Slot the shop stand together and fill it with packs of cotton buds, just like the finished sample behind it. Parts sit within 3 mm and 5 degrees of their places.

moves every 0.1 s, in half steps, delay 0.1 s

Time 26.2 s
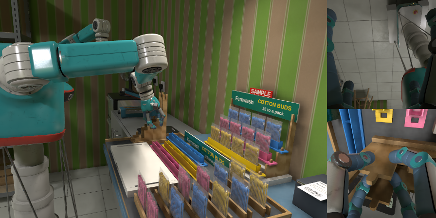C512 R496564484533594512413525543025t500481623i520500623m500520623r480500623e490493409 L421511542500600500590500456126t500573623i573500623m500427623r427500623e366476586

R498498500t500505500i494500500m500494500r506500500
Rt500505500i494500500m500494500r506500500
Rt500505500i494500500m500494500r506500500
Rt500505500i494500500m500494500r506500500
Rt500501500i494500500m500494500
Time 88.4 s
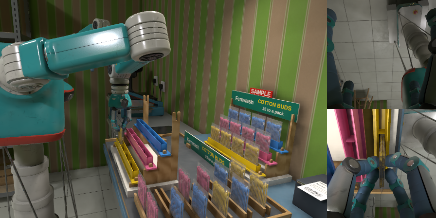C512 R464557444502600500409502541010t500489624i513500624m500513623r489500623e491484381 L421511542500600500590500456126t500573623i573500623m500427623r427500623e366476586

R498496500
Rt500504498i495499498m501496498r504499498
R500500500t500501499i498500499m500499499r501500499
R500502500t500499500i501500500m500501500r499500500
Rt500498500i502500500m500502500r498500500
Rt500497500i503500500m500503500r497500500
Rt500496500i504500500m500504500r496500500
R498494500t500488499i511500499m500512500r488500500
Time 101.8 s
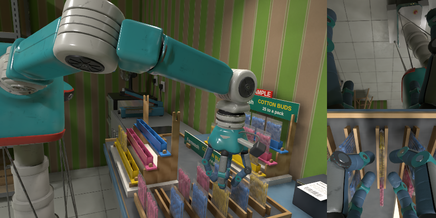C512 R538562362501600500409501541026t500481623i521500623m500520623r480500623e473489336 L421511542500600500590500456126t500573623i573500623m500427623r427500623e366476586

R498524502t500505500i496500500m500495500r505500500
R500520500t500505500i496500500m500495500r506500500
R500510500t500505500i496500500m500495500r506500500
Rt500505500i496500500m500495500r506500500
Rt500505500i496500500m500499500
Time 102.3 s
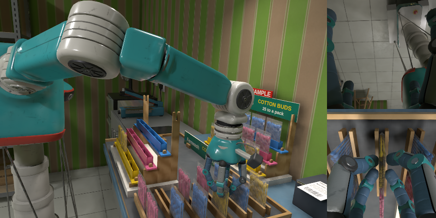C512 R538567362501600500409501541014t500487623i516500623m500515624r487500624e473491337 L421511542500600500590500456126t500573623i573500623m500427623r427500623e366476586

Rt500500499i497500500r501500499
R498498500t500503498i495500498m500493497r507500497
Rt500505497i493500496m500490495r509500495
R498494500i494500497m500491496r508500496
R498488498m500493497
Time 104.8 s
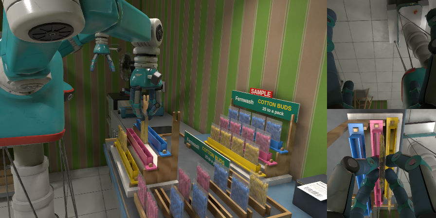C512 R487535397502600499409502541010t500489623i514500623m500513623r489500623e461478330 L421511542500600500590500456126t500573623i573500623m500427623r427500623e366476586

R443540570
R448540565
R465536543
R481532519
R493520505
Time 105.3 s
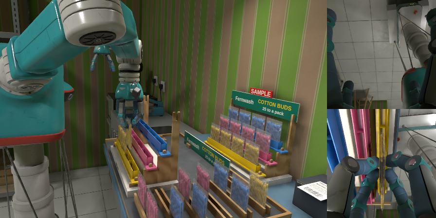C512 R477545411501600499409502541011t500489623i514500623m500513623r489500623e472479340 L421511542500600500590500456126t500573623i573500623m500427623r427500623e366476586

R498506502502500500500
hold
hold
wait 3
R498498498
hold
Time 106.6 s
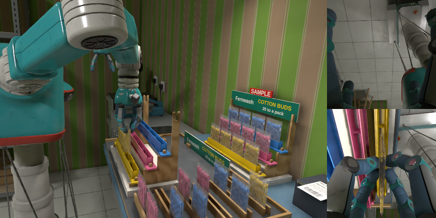C512 R477549411501600500409501541011t500489623i514500623m500513623r489500623e473480340 L421511542500600500590500456126t500573623i573500623m500427623r427500623e366476586

R498520502e507504507
R498518500e505502507
R498518500
R498518500
R500516498
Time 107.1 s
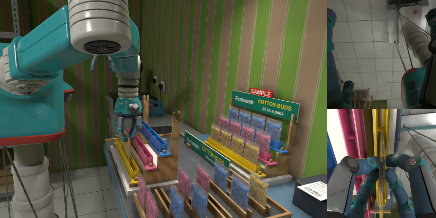C512 R476556411501600500409501541010t500489623i514500623m500513623r489500623e475482342 L421511542500600500590500456126t500573623i573500623m500427623r427500623e366476586

hold
R498502500
hold
hold
R500498500t500503499i496501498m500494498r505501498
R500502500t500501499i499500499m500498499r502500499
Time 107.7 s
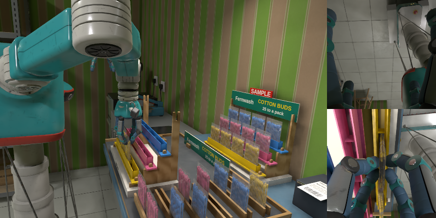C512 R476557411501600500409501541011t500489623i514500623m500513623r489500623e475483342 L421511542500600500590500456126t500573623i573500623m500427623r427500623e366476586

Rt500499500i501500500m500501500r499500500
Rt500498500i502500500m500502500r498500500
R500496500t500497500i503500500m500503500r497500500
R500492500t500496500i504500500m500504500r496500500
R500478500t500489500i510500500m500511499r488500499
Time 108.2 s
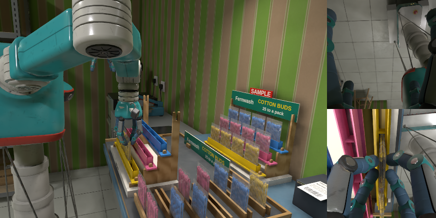C512 R477558412501600500409501541016t500486623i517500623m500516623r486500624e476483342 L421511542500600500590500456126t500573623i573500623m500427623r427500623e366476586

R500460498t500491500i507500500m500508499r490500499
R503438492i504500500m500505500r493500500
R509426483
R522434461
R537450439
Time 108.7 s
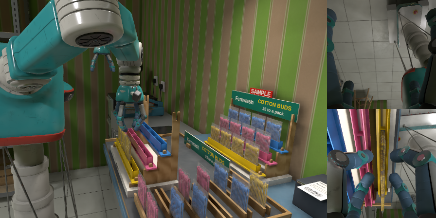C512 R479542407501600500409501541034t500477623i524500623m500524623r476500623e468478336 L421511542500600500590500456126t500573623i573500623m500427623r427500623e366476586

R546474424
R551492415
R552502413
R554504413
R554502413
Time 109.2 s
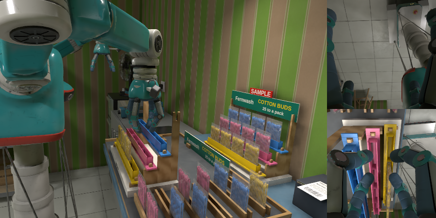C512 R491540387501600500409501541034t500477623i524500623m500524623r476500623e456480325 L421511542500600500590500456126t500573623i573500623m500427623r427500623e366476586

R554502413
R561506418
R569510429
R580516449
R591520471
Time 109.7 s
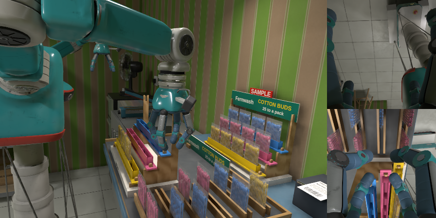C512 R509542365501600500409500541034t500477623i524500623m500524623r476500623e450481322 L421511542500600500590500456126t500573623i573500623m500427623r427500623e366476586

R596524492e567508540
R596528506e575508552
R597524517
R597528517
R597528515
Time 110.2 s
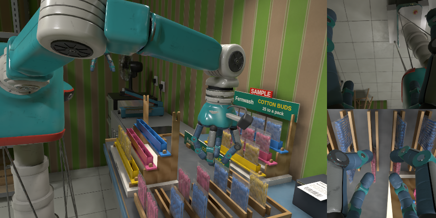C512 R535549366500600500409500541034t500477623i524500623m500524623r476500623e468483333 L421511542500600500590500456126t500573623i573500623m500427623r427500623e366476586

R595526514
R587522515
R577520512
R568516508
R554512506
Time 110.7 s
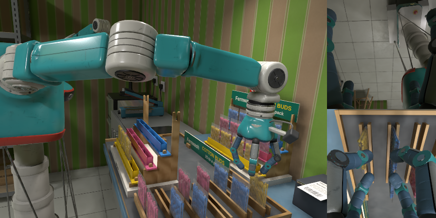C512 R560557370500600501409500541034t500477623i524500623m500524623r476500623e488496360 L421511542500600500590500456126t500573623i573500623m500427623r427500623e366476586

R538506506
hold
R503496496
hold
hold
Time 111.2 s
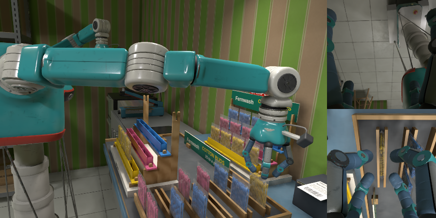C512 R564558371500600501409500541034t500477623i524500623m500524623r476500623e492502371 L421511542500600500590500456126t500573623i573500623m500427623r427500623e366476586

hold
R497506504t500503500i498500500m500497500r504500500
R493516509t500505500i496500500m500495500r505500500
R493524509498500500500m500495500r505500500
R495526503t500505500i496500500m500495500r506500500
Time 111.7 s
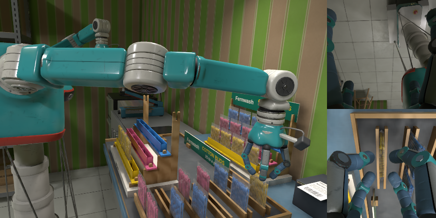C512 R564561372501600500409500541027t500480623i521500623m500521623r480500623e492502369 L421511542500600500590500456126t500573623i573500623m500427623r427500623e366476586

R498524502t500505500i496500500m500495500r505500500
R498520502t500505500i496500500m500495500r506500500
R498510500t500505500i496500500m500495500r506500500
Rt500505500i496500500m500495500r506500500
Rt500505500i496500500m500499499
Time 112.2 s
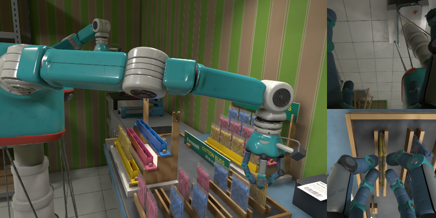C512 R564567372501600500409501541014t500487623i516500623m500515624r487500624e491504369 L421511542500600500590500456126t500573623i573500623m500427623r427500623e366476586

Rt500501500i499500500m500497499r503500499
Rt500504497i494500497m500492496r508500495
Ri493500496m500490496r508500495
R498496500m500492496
R498488500i495500498
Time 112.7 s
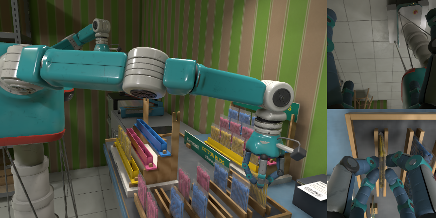C512 R564567372501600500409501541011t500489622i514500622m500513623r489500623e491504369 L421511542500600500590500456126t500573623i573500623m500427623r427500623e366476586

R500470500m500493497r506500497
R500452500
R498430500
R492414499
R476408500
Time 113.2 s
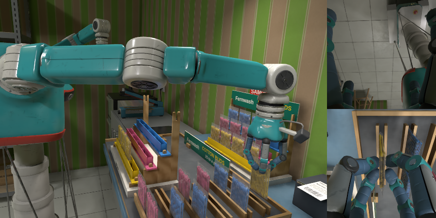C512 R564555372501600500409501541011t500489622i514500622m500513623r489500623e491499368 L421511542500600500590500456126t500573623i573500623m500427623r427500623e366476586

R459414504
R437434505
R420454508
R405466510502500500500e439458418
R397472513
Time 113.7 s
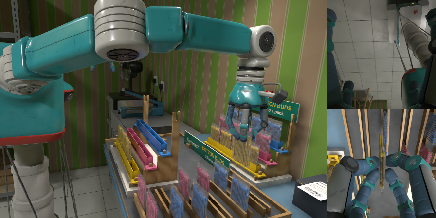C512 R546536374502600500409502541011t500489622i514500622m500513623r489500623e478482347 L421511542500600500590500456126t500573623i573500623m500427623r427500623e366476586

R389476514
R389476512
R387478511
R387478513
R390484520
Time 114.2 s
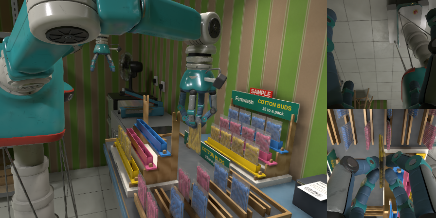C512 R516531377502600500409502541011t500489622i514500622m500513623r489500623e461478330 L421511542500600500590500456126t500573623i573500623m500427623r427500623e366476586

R391494526
R397514537
R408532547
R419546553
R427552556
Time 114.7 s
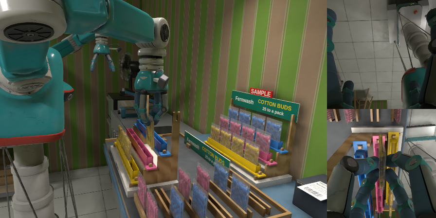C512 R490537388502600500409502541011t500489622i514500622m500513623r489500623e455479325 L421511542500600500590500456126t500573623i573500623m500427623r427500623e366476586

R447552543
R470546524
R486530510
hold
R498498500
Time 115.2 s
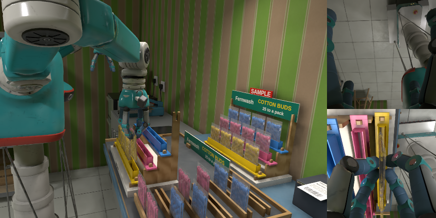C512 R483547395501600500409501541011t500489622i514500622m500513623r489500623e459480328 L421511542500600500590500456126t500573623i573500623m500427623r427500623e366476586

hold
hold
R500508498500500502500
R498522500r505500498
R498526500500500502500i494500497
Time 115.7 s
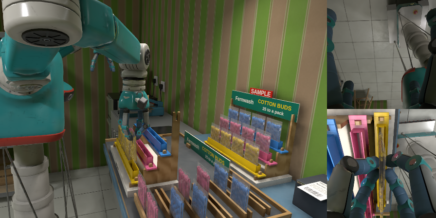C512 R483548395501600500409501541011t500489622i514500622m500513623r489500623e459480328 L421511542500600500590500456126t500573623i573500623m500427623r427500623e366476586

R498520500
R500518500e506498503
R498518500e507498507
R498518500
R498518498
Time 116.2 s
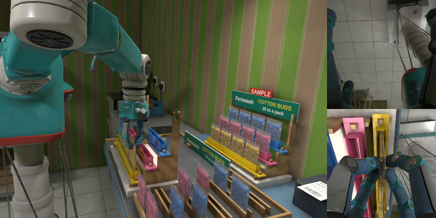C512 R483555395500600499409500541011t500489622i514500622m500513623r489500623e461481329 L421511542500600500590500456126t500573623i573500623m500427623r427500623e366476586

R498512500
hold
hold
R500500498t500503499i496500498
R502502498t500501500i498500499m500497499r503500499
Rt500499500i501500500m500501500r499500500
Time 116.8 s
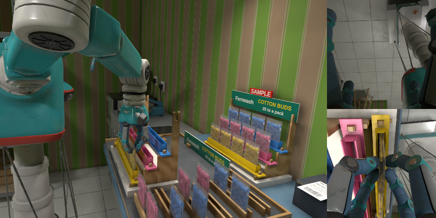C512 R483557395500600499409500541011t500489623i514500622m500513623r489500623e462481329 L421511542500600500590500456126t500573623i573500623m500427623r427500623e366476586

Rt500498500i502500500m500502500r498500500
Rt500497500i503500500m500503500r497500500
R498494500t500496500i504500500m500504500r496500500
R498480500t500490500i510500501m500509500r488500500
R500464498i508500501r490500500
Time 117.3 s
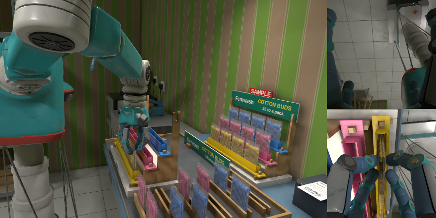C512 R483558395500600499409500541018t500485623i517500622m500516623r486500624e462481329 L421511542500600500590500456126t500573623i573500623m500427623r427500623e366476586

R501444490i504500501m500505500
R505434479i501500500r497500500
R515452454
R523482431
R524518423500500500500
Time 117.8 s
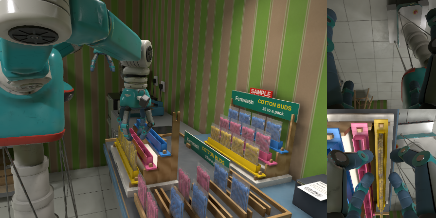C512 R485545388500600500409500541033t500477623i524500623m500523623r476500624e451480323 L421511542500600500590500456126t500573623i573500623m500427623r427500623e366476586

R523542425500500498500
R523550429
R522548433500500498500
R516536448
R509524465
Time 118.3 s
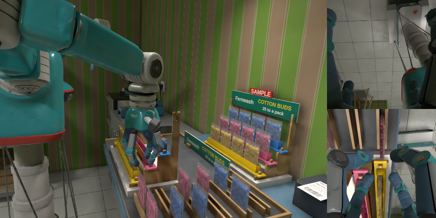C512 R491555369501600500409501541033t500477623i524500623m500523623r476500624e443481318 L421511542500600500590500456126t500573623i573500623m500427623r427500623e366476586

R505510482
R501502494
hold
hold
hold
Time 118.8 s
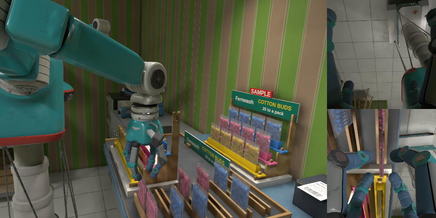C512 R493559365501600500409501541033t500477623i524500623m500523623r476500624e442481318 L421511542500600500590500456126t500573623i573500623m500427623r427500623e366476586

hold
hold
R500498502
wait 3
R495506505t500505500i495500500m500495500r506500500
R493516509
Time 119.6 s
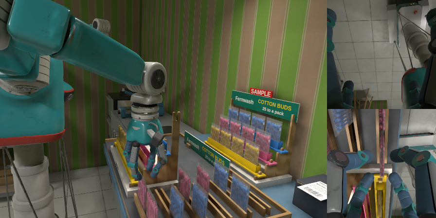C512 R493559365501600500409501541033t500477623i524500623m500523623r476500624e442481318 L421511542500600500590500456126t500573623i573500623m500427623r427500623e366476586

R495524507t500505500i495500500m500494500r506500500
R497526504t500505500i495500500m500494500r506500500
R498526500t500504500i495500500m500494500r506500500
R498520500t500505500i495500500m500494499r506500499
R498510500t500505500i495500500m500494499r507500499
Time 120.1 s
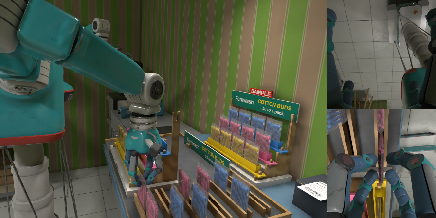C512 R492565366501600500409501541018t500484623i517500623m500516624r484500624e445482319 L421511542500600500590500456126t500573623i573500623m500427623r427500623e366476586

Rt500505500i495500500m500499500r501500500
Rt500501499i497500499m500497499r503500499
Rt500504497i493500496m500492496r508500496
R500500500
hold
R500496500
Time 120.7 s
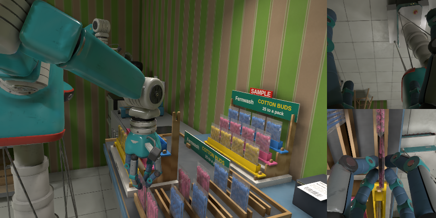C512 R492567367501600500409501541011t500488622i513500623m500512623r488500623e446482319 L421511542500600500590500456126t500573623i573500623m500427623r427500623e366476586

R500490498m500494497
R500472498
R500454500
R499432504
R501416508e481502491
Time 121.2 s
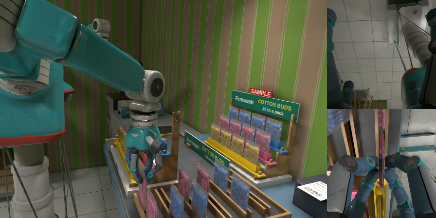C512 R492562366501600500409501541011t500488622i512500623m500512623r488500623e444482319 L421511542500600500590500456126t500573623i573500623m500427623r427500623e366476586

R503412519
R509412536
R512420556
R515428573
R509440586
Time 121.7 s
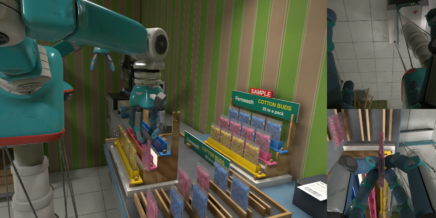C512 R494537377501600500409501541011t500488622i512500623m500512623r488500623e449480322 L421511542500600500590500456126t500573623i573500623m500427623r427500623e366476586

R500452595
R487470599
R475486599
R467500600500500500500
R461508599e558482571
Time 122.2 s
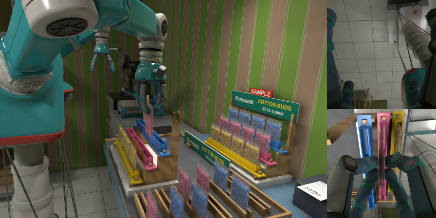C512 R491529403501600500409501541011t500488622i512500623m500512623r488500623e468475337 L421511542500600500590500456126t500573623i573500623m500427623r427500623e366476586

R459510599e555480579
R457510597e552482585
R457510597
R459510597
R461510597
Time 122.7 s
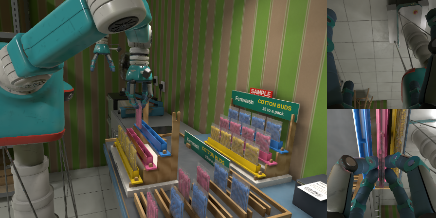C512 R480532430501600500409501541011t500488622i512500623m500512623r488500623e482470361 L421511542500600500590500456126t500573623i573500623m500427623r427500623e366476586

R462512591
R472520565
R485524532
R495516509t500503499i496500498m499494497r507500496
R496504501
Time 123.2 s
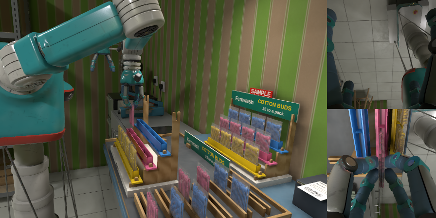C512 R474538448501600500409501541011t500488622i513500623m500512623r488500623e487472378 L421511542500600500590500456126t500573623i573500623m500427623r427500623e366476586

hold
hold
R500498498
hold
R500498498
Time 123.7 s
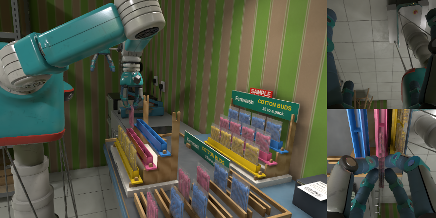C512 R473538448501600500409501541011t500488623i513500623m500512623r488500623e487472378 L421511542500600500590500456126t500573623i573500623m500427623r427500623e366476586

hold
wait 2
R498512498
R496524499502500500500e504510501
R496526499e504508503
R496520499
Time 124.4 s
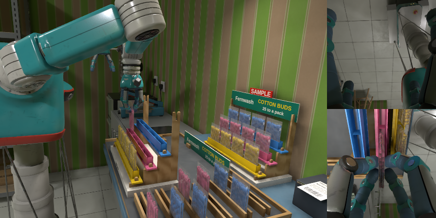C512 R473541448501600501409500541011t500488623i513500623m500512623r488500623e487473378 L421511542500600500590500456126t500573623i573500623m500427623r427500623e366476586

R498518500
R498520498
R498518498
R498516500
hold
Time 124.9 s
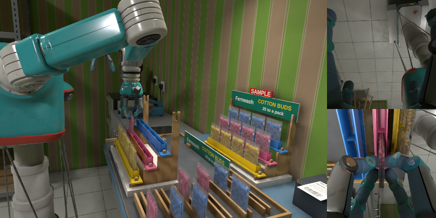C512 R473547448501600501409500541011t500488623i513500623m500512623r488500623e488475379 L421511542500600500590500456126t500573623i573500623m500427623r427500623e366476586

hold
R498498500
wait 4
R498496500
hold
hold
hold
R500500500t500502499i498500499m499497499r503500499
R500502500t500501500i499500500m500499500r501500500
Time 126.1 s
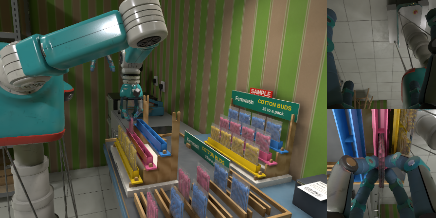C512 R473548448501600501409500541011t500488623i513500623m500512623r488500623e488476379 L421511542500600500590500456126t500573623i573500623m500427623r427500623e366476586

Rt500498500i501500500m500501500r499500500
Rt500497500i503500500m500503500r497500500
Rt500496500i504500500m500504500r496500500
R498494500t500492500i509500500m500509500r491500500
R498478500t500492500i508500500m500509500r490500500
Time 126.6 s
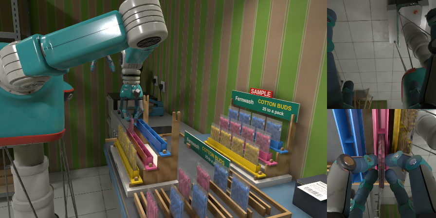C512 R473549448501600501409500541018t500484623i516500623m500516623r484500623e489476379 L421511542500600500590500456126t500573623i573500623m500427623r427500623e366476586

R498458498r493500500
R500440486
R503432468
R505456438
R505488412
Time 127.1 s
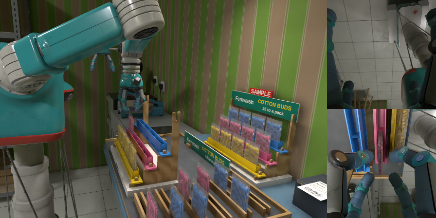C512 R474536443501600501409500541033t500477623i523500623m500524623r476500623e484471369 L421511542500600500590500456126t500573623i573500623m500427623r427500623e366476586

R507506398
R508512396
R507512398
R507512398
R507514400
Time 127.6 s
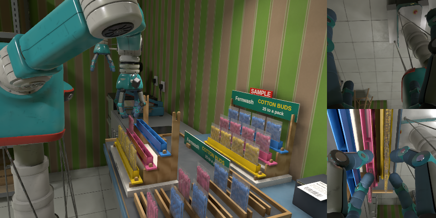C512 R476538419501600501409500541034t500477623i523500623m500524623r476500623e475475346 L421511542500600500590500456126t500573623i573500623m500427623r427500623e366476586

R507514398
R509514398
R511514401
R522516406
R539522415
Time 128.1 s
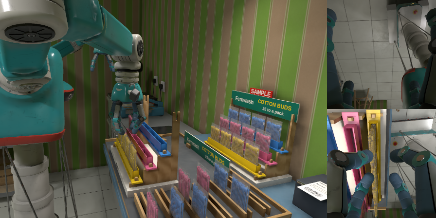C512 R479543391501600501409500541034t500477623i523500623m500524623r476500623e452479323 L421511542500600500590500456126t500573623i573500623m500427623r427500623e366476586

R562528435498500500500
R581532456
R592532479
R596532492
R596532496
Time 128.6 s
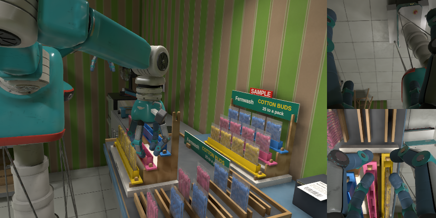C512 R496551375500600500409500541034t500477623i523500623m500524623r476500623e450481322 L421511542500600500590500456126t500573623i573500623m500427623r427500623e366476586

R591530498e561506539
R571522499
R549512499
R522506499
R506500499
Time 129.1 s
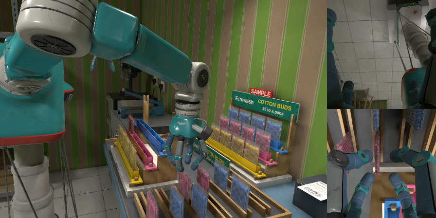C512 R518558374500600500409500541034t500477623i523500623m500524623r476500623e464483330 L421511542500600500590500456126t500573623i573500623m500427623r427500623e366476586

hold
hold
R495506505t500505500i495500500m500495500r505500500
R492516511
R495524509t500505500m500495500r505500500
